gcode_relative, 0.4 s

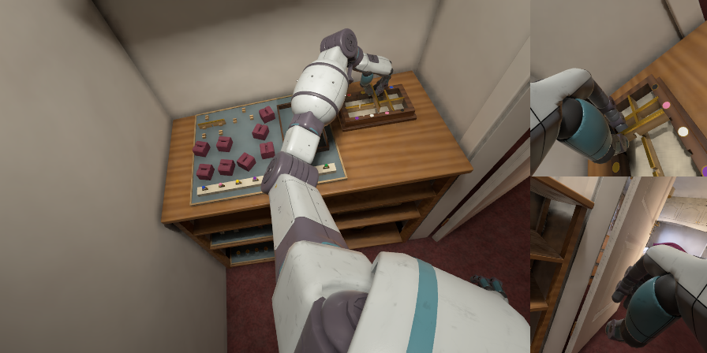R 428 -70 624, 56 13 -82, 83 -17 53, 30, tips 21 33 154, 30 83 155, 6 83 154. L 870 424 882, 17 0 -99, -61 79 -11, 0, tips 22 -46 153, 31 -65 155, 6 -67 154. Base. Camera 61 249 1604, 38 40 -83, 51 -84 -18

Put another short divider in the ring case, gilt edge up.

T2 G91 G1 X1.7 Y-1.6 Z-4.2 A0.0 B0.2 C-0.3 S0.0
